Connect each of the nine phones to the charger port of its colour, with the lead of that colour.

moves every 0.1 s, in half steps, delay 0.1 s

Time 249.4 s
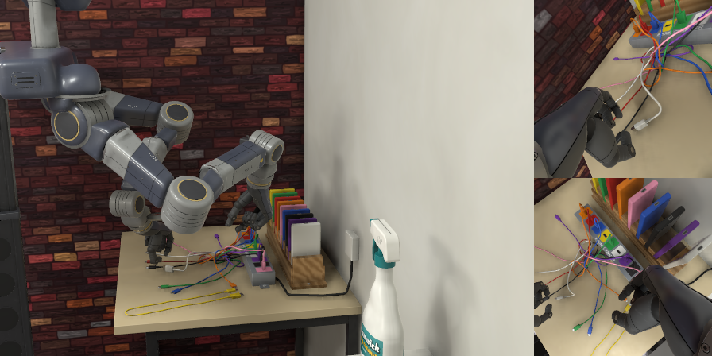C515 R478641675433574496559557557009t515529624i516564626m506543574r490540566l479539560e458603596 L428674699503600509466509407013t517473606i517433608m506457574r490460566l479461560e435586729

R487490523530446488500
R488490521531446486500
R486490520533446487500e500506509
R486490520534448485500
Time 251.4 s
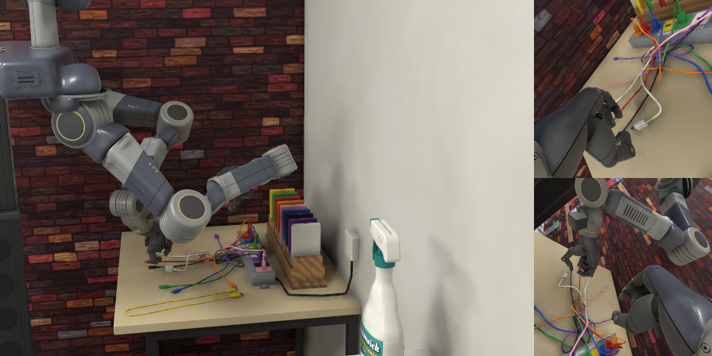C515 R471633694484585551411465530009t515529624i516564626m506543574r490540566l479539560e455614609 L428674699503600509466509406013t517473606i517433608m506457574r490460566l479461560e435586729

R494496508543464465500
R497496507541468464500
R496498505533476472500
R496500503523484480500
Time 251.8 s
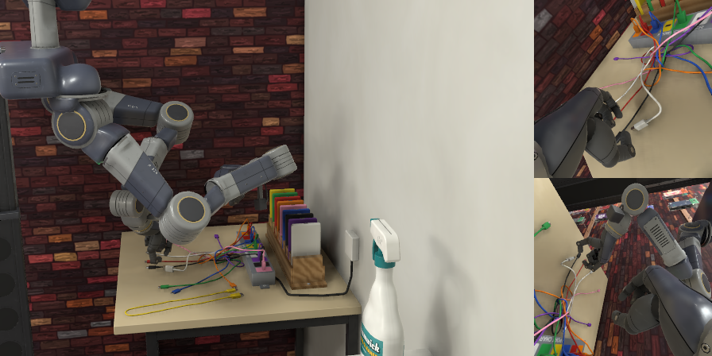C515 R471632696487569572401484497009t515529624i516564626m506543574r490540566l479539560e454615610 L428674699503600509466509406013t517473606i517433608m506457574r490460566l479461560e435586729

R496500503511492490500
R497498501504498497500
R497498501
hold
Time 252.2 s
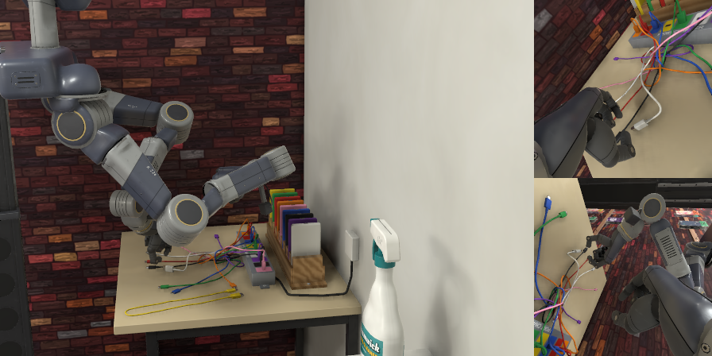C515 R471632697488561578401494489009t515529624i516564626m506543574r490540566l479539560e453616610 L428674699503600509466509406013t517473606i517433608m506457574r490460566l479461560e435586729

L500504500500502500500
L508520497
L516538494498504499500
L515536496
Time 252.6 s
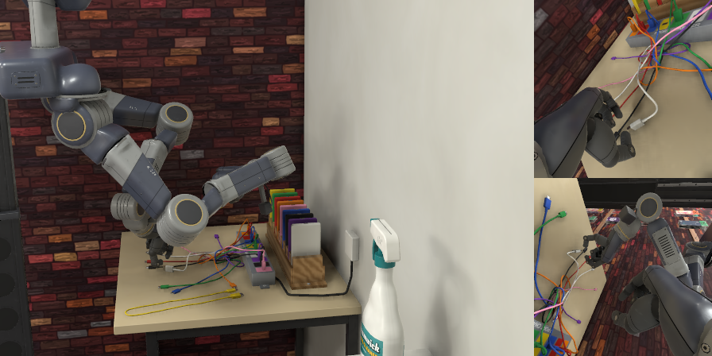C515 R471631697488562578401494489009t515529624i516564626m506543574r490540566l479539560e453616610 L429677698503600509465509407013t517473606i517433608m506457574r490460566l479461560e435587729

L507526499
L503516499
L498510499
hold
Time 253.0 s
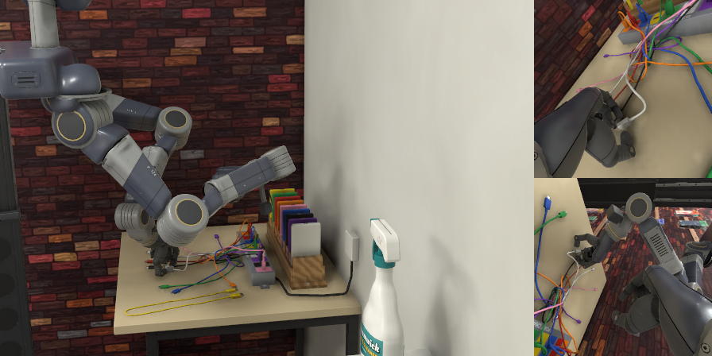C515 R471631697488562578401494489009t515529624i516564626m506543574r490540566l479539560e453616610 L431682698503600508464509407013t517473606i517433608m506457574r490460566l479461560e434589727

Lt500501501
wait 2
Rt500495500i499505500 Lt500496501i500505500
hold
Li500505500
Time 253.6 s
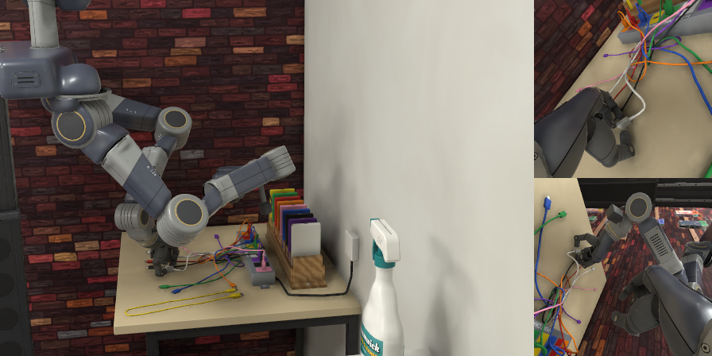C515 R471632697488562578401494489013t515527624i515566626m506543574r490540566l479539560e453616610 L431682698503600508464508407010t517471606i517435608m506457574r490460566l479461560e434590727

Li501505500
Li501505500
Lt501499501i501505500
Lt500498501i500505500
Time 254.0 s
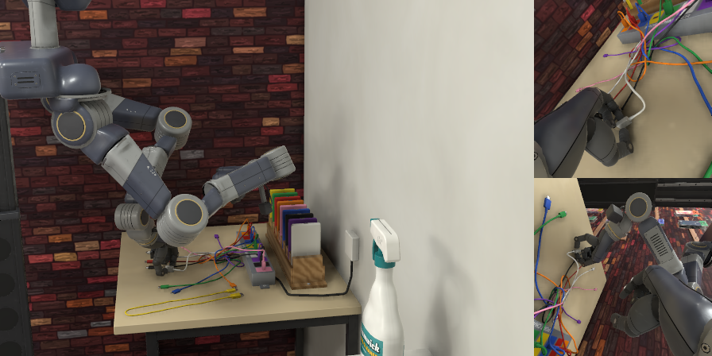C515 R471631697488562578401494489016t515524624i515569626m506543574r490540566l479539560e453616610 L431682698503600508464508407004t517468606i519441608m506457574r490460566l479461560e434590727

Lt500497501i500505500
Lt500497501i500505500
Lt501497500i501505499
Lt501499499i501503498
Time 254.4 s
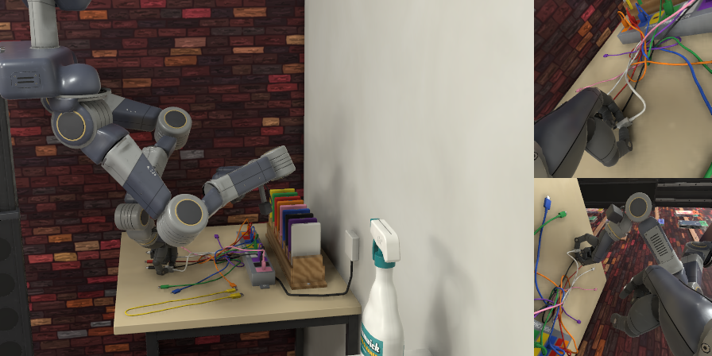C515 R471631697488562578401494489016t515524624i515569626m506543574r490540566l479539560e453616610 L431682698504600508464509407000t517465606i519445609m506457574r490460566l479461560e434590727

Lt501496498i501506497m500500498r500500498l500500498
Lt501492496i501508495m500500497r500500497l501500497
Lm500500497
L497498501m500500497r500500497l501499497
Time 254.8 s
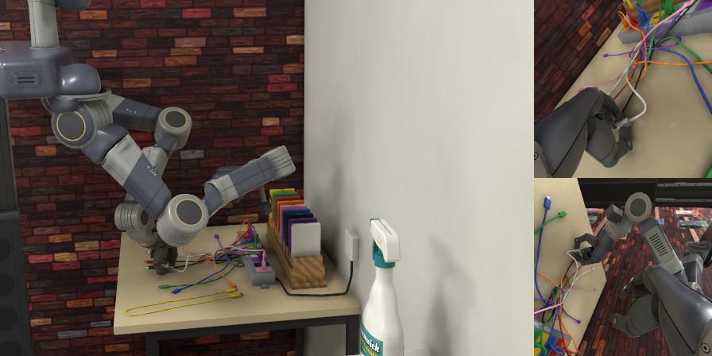C515 R471631697488562578401494489016t515524624i515569626m506543574r490540566l479539560e453616610 L431682698504600508464509407000t517465606i519446608m506457572r490460564l479461558e434590727

L497490501m500500497r500500497
L497478501m500500497l500500498
L497468501m500500497r500500497l500500498
L497458496
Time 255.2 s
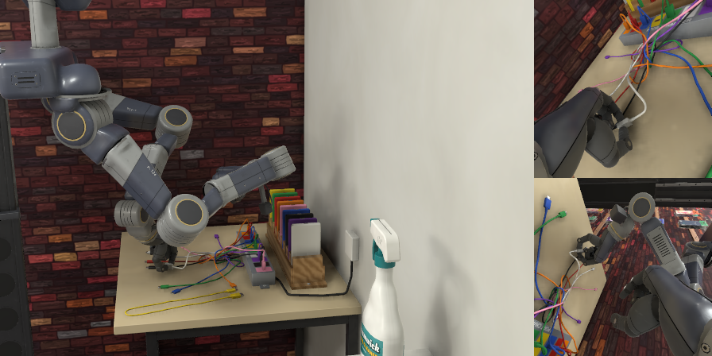C515 R471632697488562578401494489016t515524624i515569626m506543574r490540566l479539560e453616610 L431679698503600508464509407000t517465606i519446608m506456568r490460561l479460555e434588727

L493446488m500500497r500499497l500499498
L489446477498498499500
L485460466495494497500m500500497r500499498l500499498
L484478464482482491500
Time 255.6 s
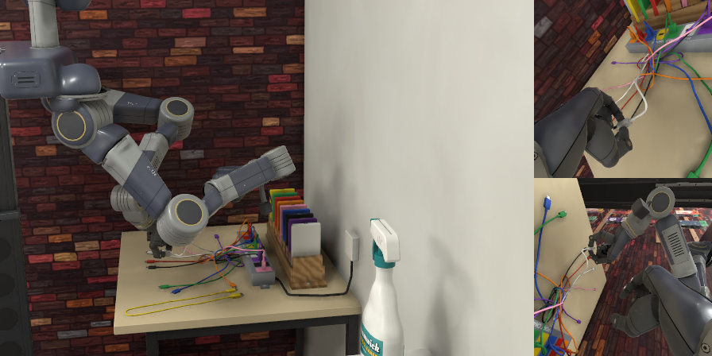C515 R471631697488562578401494489016t515524624i515569626m506543574r490540566l479539560e453616610 L430669694504600507465508407000t517465606i519446608m506456565r490459558l478459553e436583727

L486490473466466484500
L488498483456456481500m500499499r500499499l500499499e489522561
L488500488455454478500
L488502488458452477500
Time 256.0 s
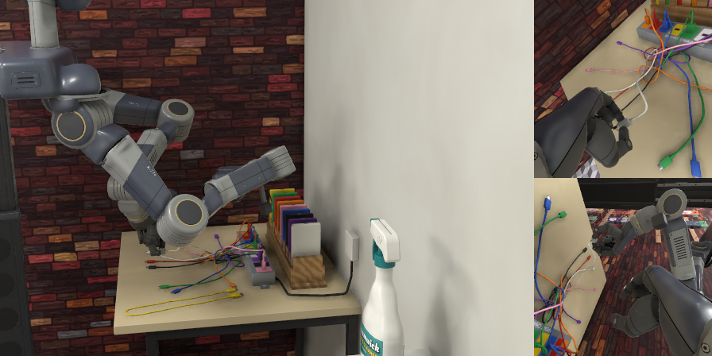C515 R471631697488562578401494489016t515524624i515569626m506543574r490540566l479539560e453616610 L428667687517597484490485402000t517465606i519446608m506456563r490458557l478458551e435585733

L489502486461450479500m500499500r499499499
L491502487464450478500
L492504489467448477500
L493506492470446479500
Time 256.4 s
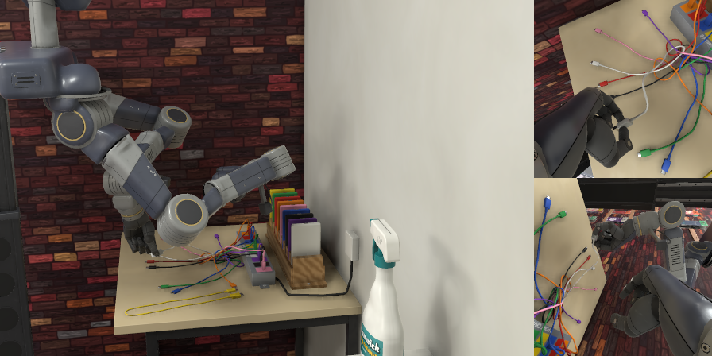C515 R471631697488562578401494489016t515524624i515569626m506543574r490540566l479539560e453616610 L427667684542585468521457412000t517465606i519446608m506455563r490458556l478458551e431591742

L493504492471446482500
L495502491475444483500e472546513
L496502489476442486500
L498502490477442487500
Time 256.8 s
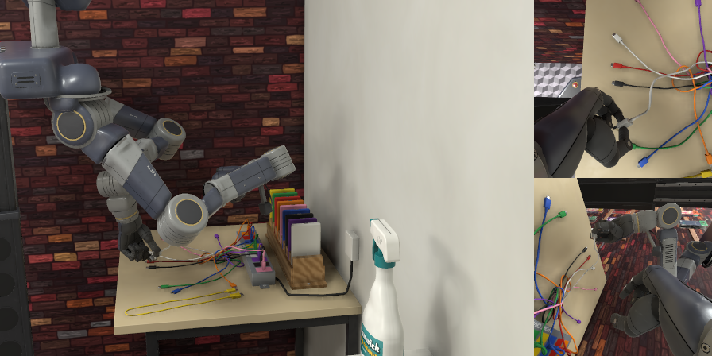C515 R471631697488562578401494489016t515524624i515569626m506543574r490540566l479539560e453616610 L427667682564572475546437437000t517465606i519446608m506455563r490457556l478458551e426601746

L500502491479442488500
L501500494481440493500e491516491
L503500495482440496500
L505498494481440498500
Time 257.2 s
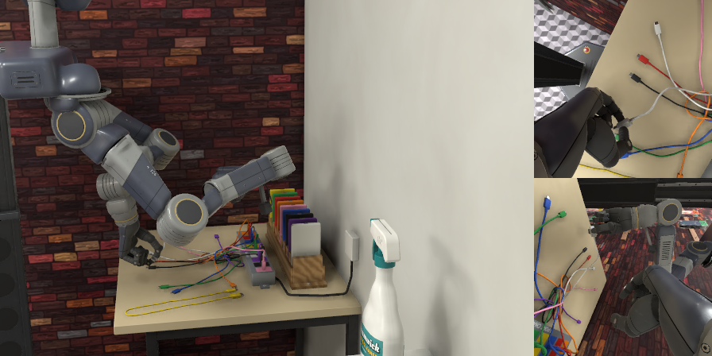C515 R471631697488562578401494489016t515524624i515569626m506543574r490540566l479539560e453616610 L428667681576565496562426472000t517465606i519446608m506455563r490457556l478458551e421608745

L504498495481440502500
L505496498480440504500
L507496499480440506500
L511494501479440508500
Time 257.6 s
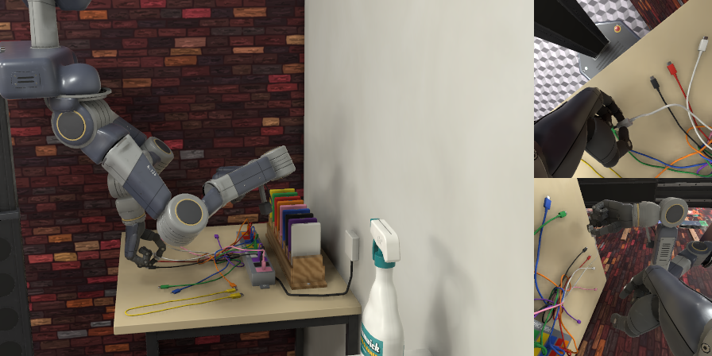C515 R471631697488562578401494489016t515524624i515569626m506543574r490540566l479539560e453616610 L429667681571568521567427513000t517465606i519446608m506455563r490457556l478458551e416614745

L513494502478442509500
L513494504477442511500
L513492506476442513500
L514492509474444512500
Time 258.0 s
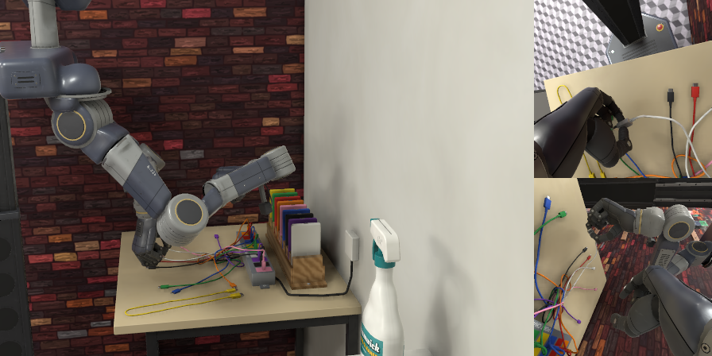C515 R471631697488562578401494489016t515524624i515569626m506543574r490540566l479539560e453616610 L431666682554576535559435548000t517465606i519446608m506455563r490457556l478458551e410619748

L515492510474444512500
L516490512473444514500
L517490515472444513500
L518490518472444513500
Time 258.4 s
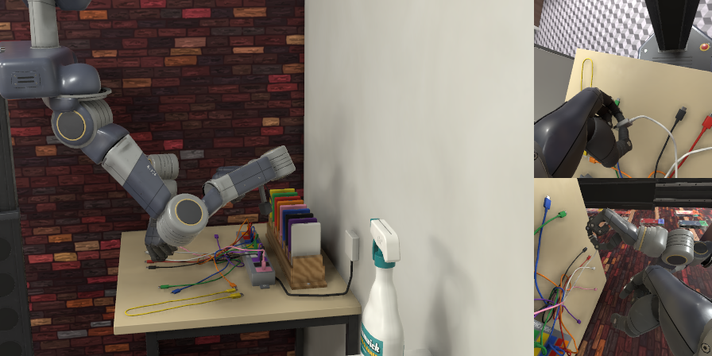C515 R471631697488562578401494489016t515524624i515569626m506543574r490540566l479539560e453616610 L435665685526589537533456584000t517465606i519446608m506455563r490457556l478458551e400624752

L518488518472444513500
L519488520472444513500
L520488523472444513500
L521488526472446513500
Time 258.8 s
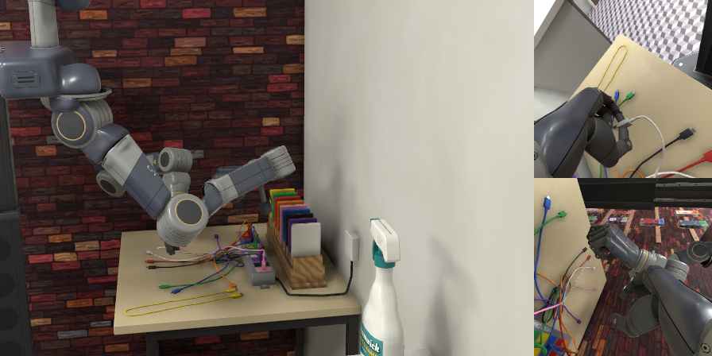C515 R471631697488562578401494489016t515524624i515569626m506543574r490540566l479539560e453616610 L438663688503597522497478597000t517465606i519446608m506455563r490457556l478458551e388630753

L520486527473446514500
L521486530473448516500e458520476
L525484532472450517500e467516477
L526484534470450521500
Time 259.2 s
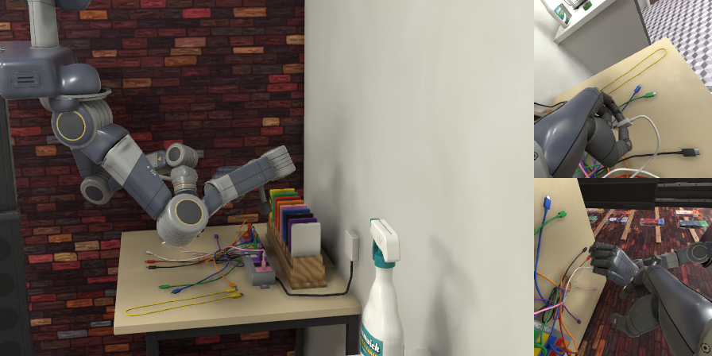C515 R471632697488562578401494489016t515524624i515569626m506543574r490540566l479539560e453616610 L443660694487599499459496591000t517465606i519446608m506455563r490457556l478458551e377635749

L526482539469452523500
L520486532476464517500
L508494515489484508500
hold
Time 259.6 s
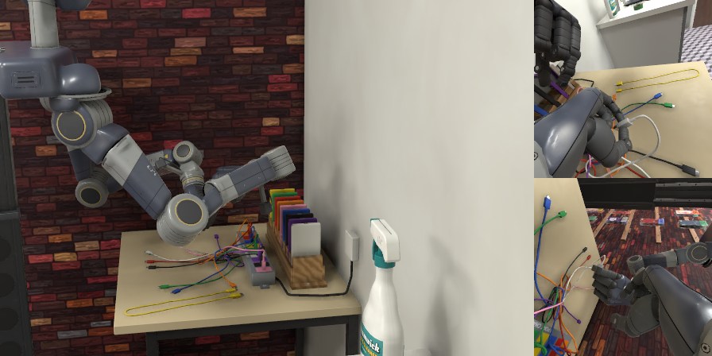C515 R471631697488562578401494489016t515524624i515569626m506543574r490540566l479539560e453616610 L448657700478594474434505575000t517465606i519446608m506455563r490457556l478458551e373636747

hold
hold
L498498499
L501498503497496501500
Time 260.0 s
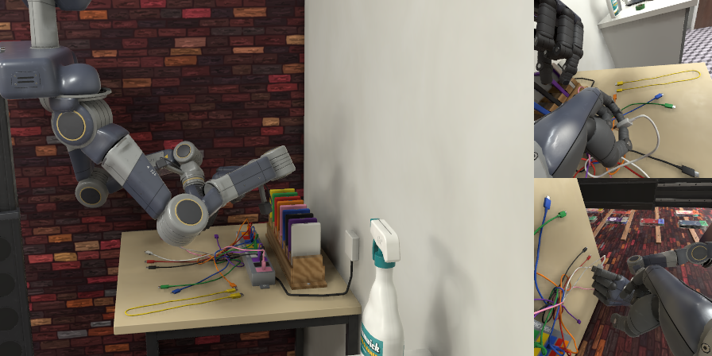C515 R471631697488562578401494489016t515524624i515569626m506543574r490540566l479539560e453616610 L448657700477594474434505575000t517465606i519446608m506455563r490457556l478458551e373636747

L511492519484482510500
L522484537468468520500
L529480547457464524500
R496500503498502499500 L528480549452466521500
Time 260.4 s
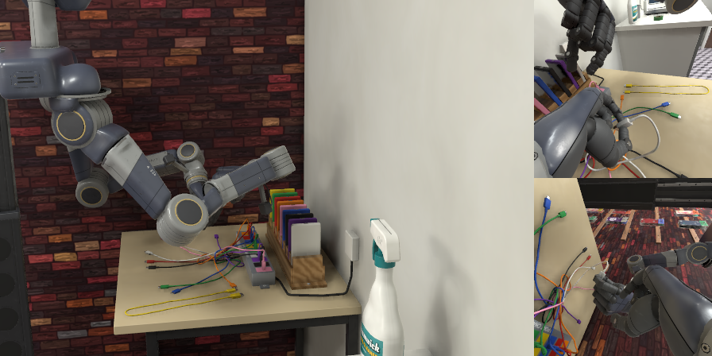C515 R471631697488562578401494489016t515524624i515569626m506543574r490540566l479539560e453616610 L451654704474586456422508562000t517465606i519446608m506455563r490457556l478458551e372636747

R489500510493510497500e497500492 L526482548448466520500
R474500521487520494500 L523484544448468517500
R451496537480530491500 L516488532458476509500
R434490550476540486500 L508492520471484504500
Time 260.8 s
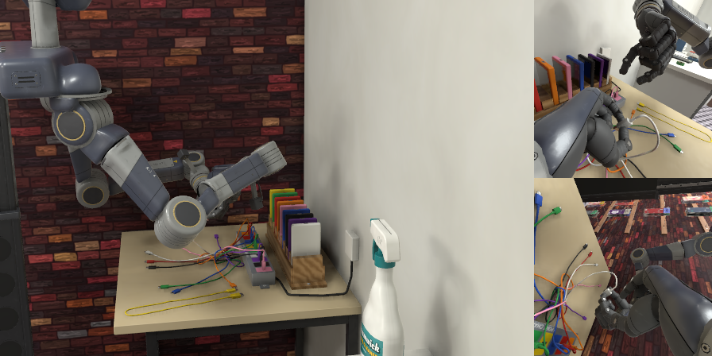C515 R468632700498567574400497500016t515524624i515569626m506543574r490540566l479539560e452617609 L457650713478559422408515537000t517465606i519446608m506455563r490457556l478458551e371637746

R430486553476544482500 L502496510486490502500
R439486548480542482500
R461494539486534487500e510496516 L500498500
R480504528491526491500e510494516
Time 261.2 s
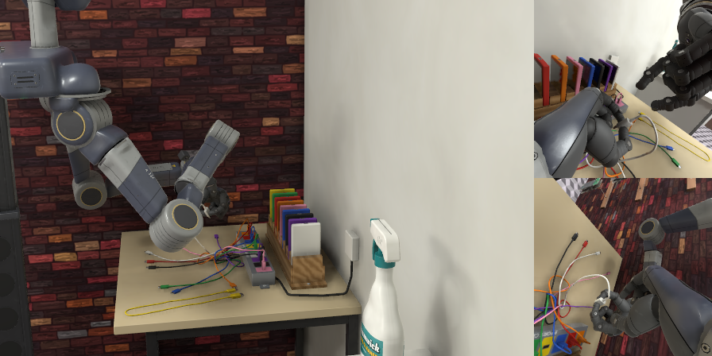C515 R455630711527577558405512529017t515524624i515569626m506543574r490540566l479539560e450620611 L458649714483551415406517530000t517465606i519446608m506455563r490457556l478458551e370637744

R493506514495516496500e505498509
hold
hold
hold
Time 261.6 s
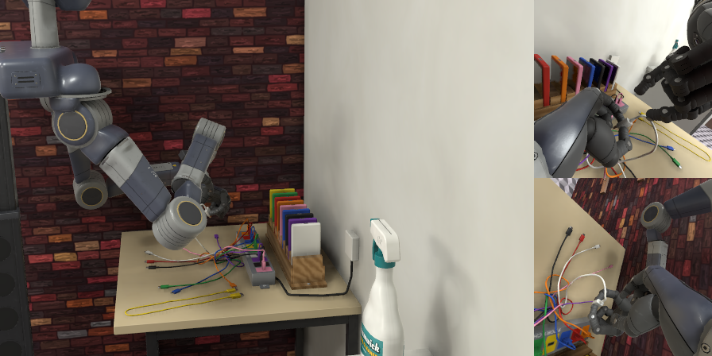C515 R455631714535578552409515538017t515524624i515569626m506543574r490540566l479539560e451619613 L458649715483551416406517530000t517465606i519446608m506455563r490457556l478458551e370637745

hold
hold
L497500496
R499500497
hold
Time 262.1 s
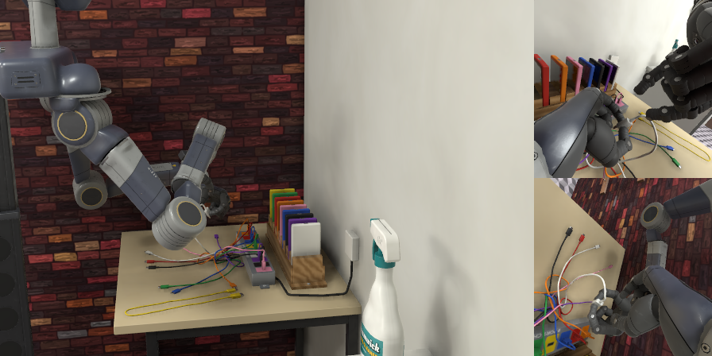C515 R455631714535578552409515538017t515524624i515569626m506543574r490540566l479539560e451619613 L458649714483551416406517530000t517465606i519446608m506455563r490457556l478458551e370637745

hold
hold
R500520513501514498500t500505500i500494500
R502540523502524496500
R501548512502518496500t500505500i500493500 L498498499
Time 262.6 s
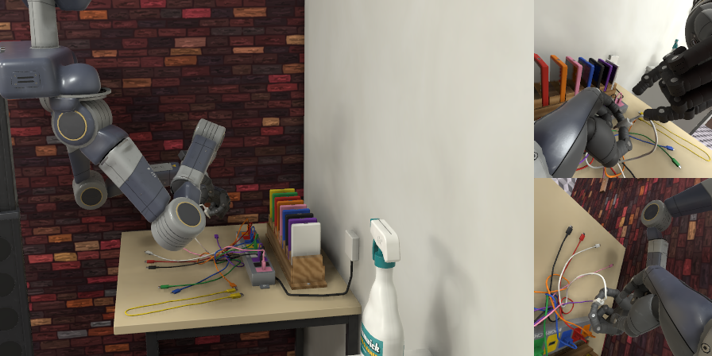C515 R455633714537577551410516542015t515525624i515568626m506543574r490540566l479539560e450620613 L458649714483551416406517530000t517465606i519446608m506455563r490457556l478458551e370637744

R500544496t500504500i501493500
R500532491t500504500i501493500
R499516493t500504500i501493500
R498506495t500504500i501493499
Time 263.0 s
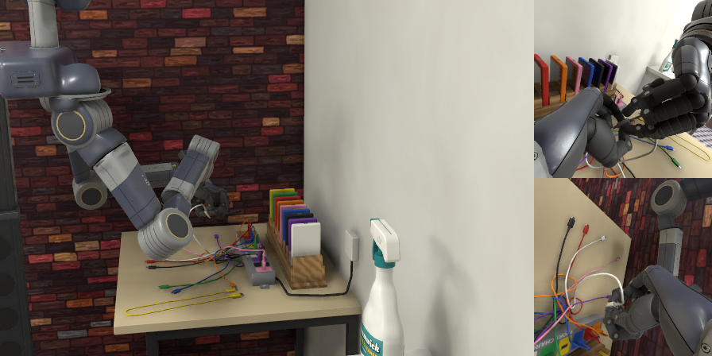C515 R456642715542576549414517549005t515531624i516559626m506543574r490540566l479539560e443625612 L458649714483551416406517530000t517465606i519446608m506455563r490457556l478458551e370637744

Rt500504500i501493499
Rt500505500i501494499
Rt500502499
Rt501506498i502492497m501500499r500500498l500500498
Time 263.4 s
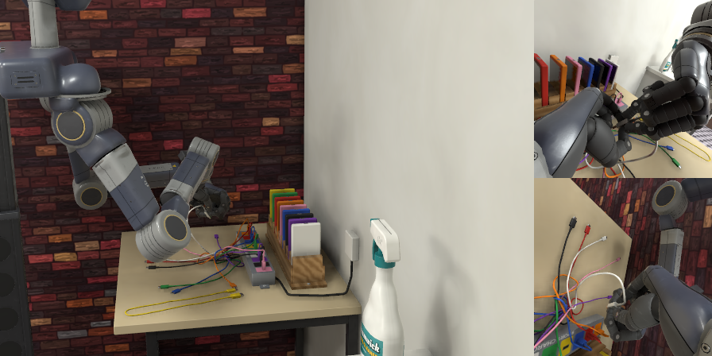C515 R456642715542576549414516549000t515534625i516555626m506543574r490540566l479539560e443625611 L458649714483551416406517530000t516465606i519446608m506455563r490457556l478458551e370637744

Rt501510496i502488495m501500497r500500497
Rt501511496i502488495l501500497
Rt501512496i502487495m500500497r500500497
Rm500500497r500500497l501501497
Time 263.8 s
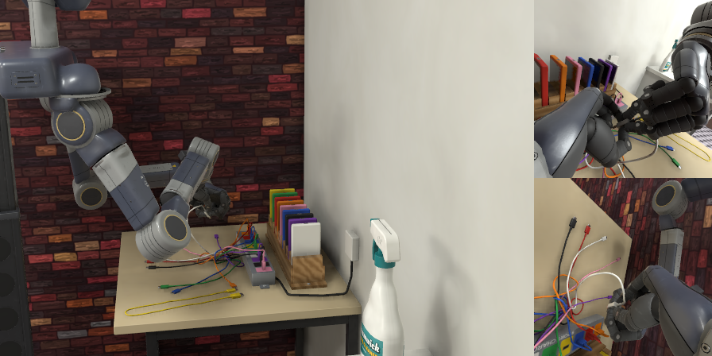C515 R456642715542576549414516549000t515535624i516553626m507543572r490540564l478539558e443625611 L458649714483551416406517530000t516465606i519446608m506455563r490457556l478458551e370637744

Rm500500497r500500497
R499502497m500500497r500500497l500500498 Lt502494498i501506497
Rm500500497r500500497l500500498 Lt501498499i501502499
Lt500501500i500499500
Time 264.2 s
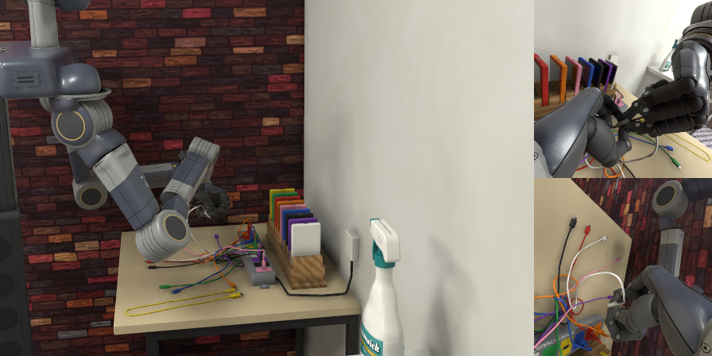C515 R456642715542576549414516549000t515535624i516553626m507544567r490540560l479540554e443626611 L458649714483551416406517530000t516465606i519446608m506455563r490457556l478458551e370637744

R499502497m500500497r500501497l500501498 Lt500503500i500498500
Lt500504500i499496500
Lt500505501i499496500
Rm500501498r499501499l500501499 Lt501512500i498484499m500501505r500500503l501502503
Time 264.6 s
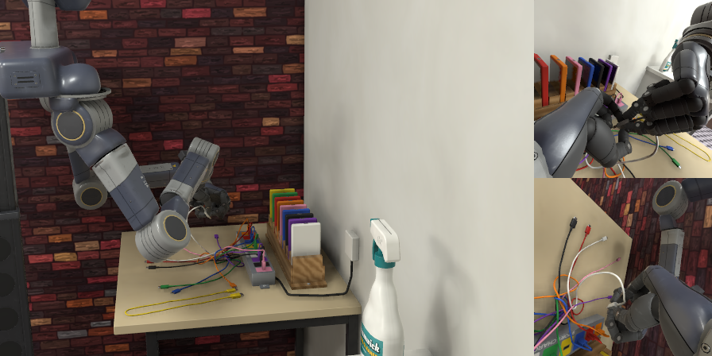C515 R456643715542576549414516549000t515535624i516553626m507544565r490541557l479541552e442626611 L458649714483551416406517530003t515467606i519444608m506455563r490457556l478458551e370637744

Lt499521502i497475498m500501506r500501504l500501503
Lt499522509i497469509m500500506r500502507l500501504
Ri502488496r500502499l500500499 Lt499519516i498480517m500500506r500500504l500501502
Lt502510514i500492515m500501505r500500504l501502504
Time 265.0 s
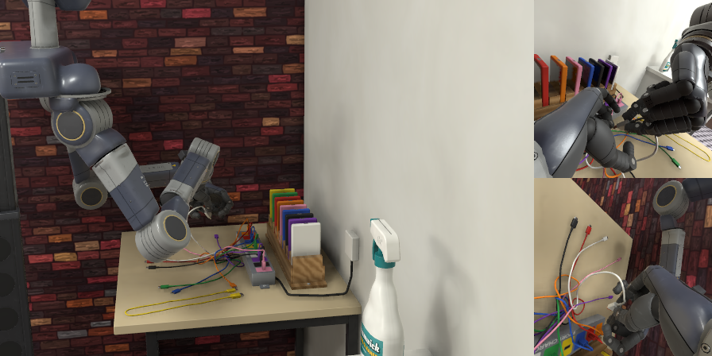C515 R456643715542577549414517549000t515535624i516553626m507545563r490542556l478542551e442626611 L458649714483551416406517530041t515490613i515414614m506456569r490459561l478459555e370637745

Lt503504508i500499508m500501504r500500502
Lt500501502r500500502l501501503
Lt500500501r500500502
Ll500500502
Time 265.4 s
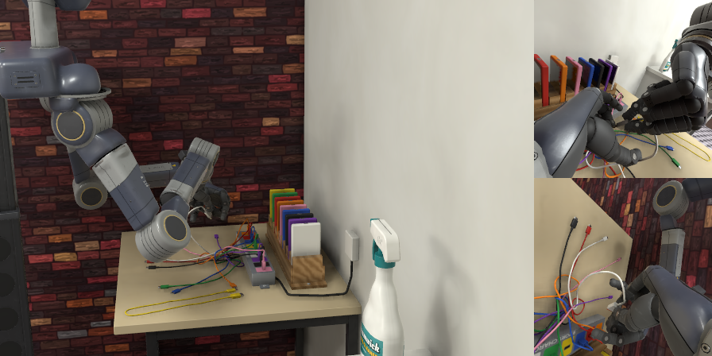C515 R456643715542577549414517549000t515535624i516553626m507545563r490543556l478542551e443626611 L458649714483551416406517530050t516497624i515409626m506457574r490459564l478461558e370637744

R497498496 L499498502t499501500r500501501
R495498491 L501498507r500501501
R492498480 L504498515l501500500
R491496473500502500500 L506496520
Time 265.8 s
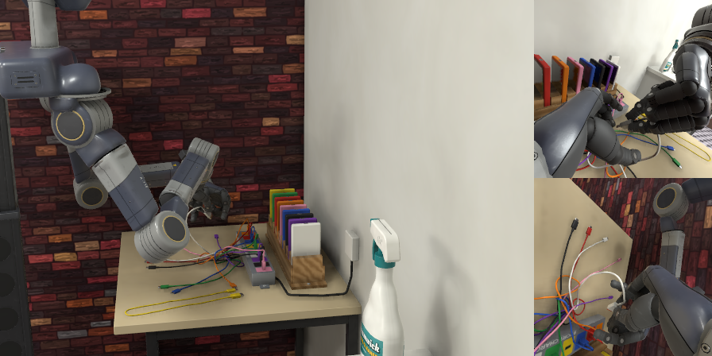C515 R455643714542577549414517549000t515535624i516553626m507545563r490543556l478542551e442626611 L459648715483551416406517530050t515498624i515409626m506457574r490460566l478461560e370637745

R501492474499510506500 L502496514503502495500
R520490476496520513500 L499498502507504490500
R548488474491534523500 L497500492511504485500
R567486470491546529500 L498502486516506481500
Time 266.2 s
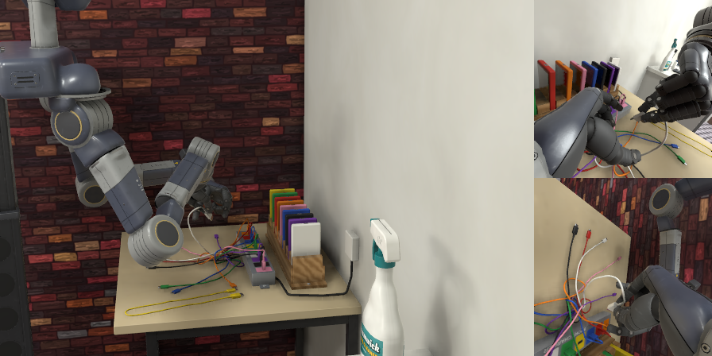C515 R458641708542580542419512557000t515535624i516553626m507545563r490543556l478542551e439627608 L459648718484555418408521532051t515498624i515409626m506457574r490460566l479461560e372636747

R574486471492550530500 L497504483517506479500
R573488473495552529500e520486496 L496504480515506478500
R568490475497554525500 L495504478515506478500
R563492479496556522500t502511497 L496506476517506479500
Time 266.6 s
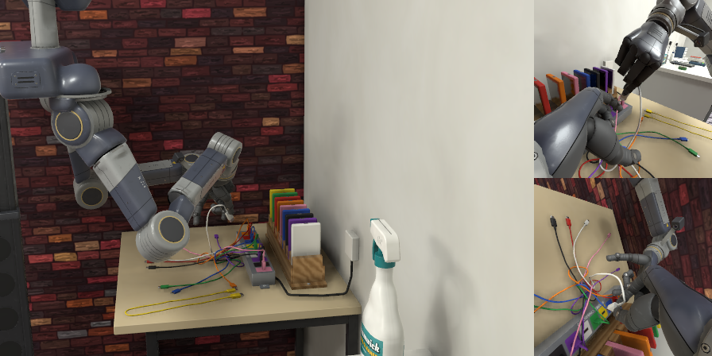C515 R474639701535591523445500584000t515535624i516553626m507545563r490543556l478542551e443624608 L459650714490566425413531539051t515498624i515409626m506457574r490460566l479461560e370637745

R556496485496556518500 L496506476517506479500
R550498488495556515500 L497506474515504478500
R544500492494558513500 L500508473514504476500
R537502498494558508500 L498510472516506476500
